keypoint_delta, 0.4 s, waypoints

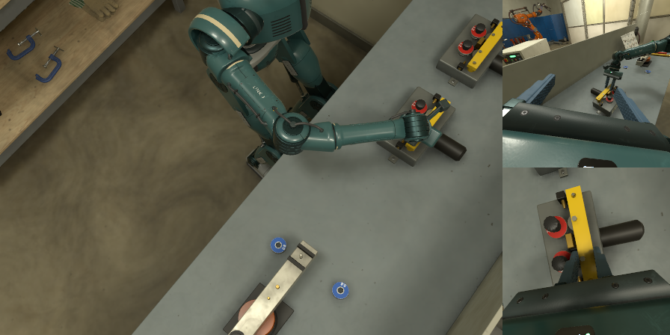R 337 1349 617, 30 88 36, 77 -1 -64, 28. L 432 1062 960, 8 15 -98, -94 35 -3, 110. Base. Camera 1438, -10 93 36, 99 11 0

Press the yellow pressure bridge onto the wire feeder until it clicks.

R501496501519502481476502516 L502501499500499500501500499 B500500500
